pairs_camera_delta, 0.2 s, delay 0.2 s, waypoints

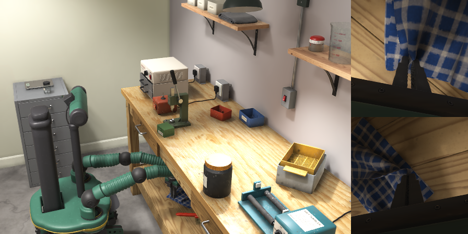R 132 512 2691, 23 66 71, 31 65 -70, 3. L -15 544 2799, 1 89 45, 76 28 -58, 9. Base. Camera 1964, 0 -91 -42

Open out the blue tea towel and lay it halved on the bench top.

R: position x=+0 y=+0 z=+0 grip=+3 | L: position x=+1 y=-5 z=-4 rotation rx=-0.4 ry=-0.1 rz=-0.1 | base forward=+0 left=+0 turn_left=+0.0
